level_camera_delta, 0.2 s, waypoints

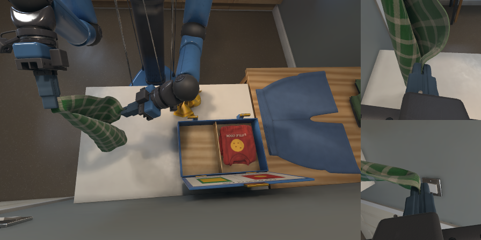R -266 407 169, 10 51 -86, 3 -86 -51, 2. L -137 577 215, -84 53 -15, -4 20 98, 2. Base. Camera 947, 7 95 31, 100 -7 0

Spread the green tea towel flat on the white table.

R498518497500500500498 L527483496482486477498 B500500500
